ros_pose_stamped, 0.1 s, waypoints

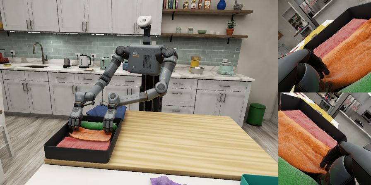R 666 -202 823, 12 5 -99, 92 37 13, 18, tips 17 29 124, 25 64 125, 6 64 125, -14 64 121. L 598 -8 828, 14 6 -99, -91 -37 -16, 19, tips 17 -29 123, 25 -64 125, 6 -64 124, -14 -64 121. Base. Camera 1428 617 1388, -86 -42 -28, -45 89 3
right_pose: {position: {x: 0.6665, y: -0.2019, z: 0.8233}, orientation: {x: 0.558, y: 0.827, z: 0.054, w: 0.035}}
right_gripper: {position: 0.0182}
right_thumb: {thumb_x: 0.0171, thumb_y: 0.0293, thumb_z: 0.1236}
right_index: {index_x: 0.0250, index_y: 0.0638, index_z: 0.1246}
right_middle: {middle_x: 0.0056, middle_y: 0.0643, middle_z: 0.1246}
right_ring: {ring_x: -0.0141, ring_y: 0.0638, ring_z: 0.1211}
left_pose: {position: {x: 0.5982, y: -0.0085, z: 0.8280}, orientation: {x: -0.827, y: 0.556, z: -0.041, w: 0.066}}
left_gripper: {position: 0.0187}
left_thumb: {thumb_x: 0.0166, thumb_y: -0.0288, thumb_z: 0.1235}
left_index: {index_x: 0.0250, index_y: -0.0638, index_z: 0.1249}
left_middle: {middle_x: 0.0056, middle_y: -0.0640, middle_z: 0.1245}
left_ring: {ring_x: -0.0141, ring_y: -0.0642, ring_z: 0.1206}
base: {forward: 0.0000, left: 0.0000, turn_left: 0.000}

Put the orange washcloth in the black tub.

right_pose: {position: {x: 0.6681, y: -0.2014, z: 0.8247}, orientation: {x: 0.558, y: 0.827, z: 0.056, w: 0.034}}
right_gripper: {position: 0.0234}
right_thumb: {thumb_x: 0.0171, thumb_y: 0.0263, thumb_z: 0.1236}
right_index: {index_x: 0.0249, index_y: 0.0662, index_z: 0.1246}
right_middle: {middle_x: 0.0056, middle_y: 0.0673, middle_z: 0.1246}
right_ring: {ring_x: -0.0139, ring_y: 0.0663, ring_z: 0.1211}
left_pose: {position: {x: 0.6002, y: -0.0074, z: 0.8308}, orientation: {x: -0.827, y: 0.556, z: -0.041, w: 0.068}}
left_gripper: {position: 0.0237}
left_thumb: {thumb_x: 0.0167, thumb_y: -0.0266, thumb_z: 0.1235}
left_index: {index_x: 0.0249, index_y: -0.0667, index_z: 0.1245}
left_middle: {middle_x: 0.0056, middle_y: -0.0672, middle_z: 0.1243}
left_ring: {ring_x: -0.0141, ring_y: -0.0674, ring_z: 0.1206}
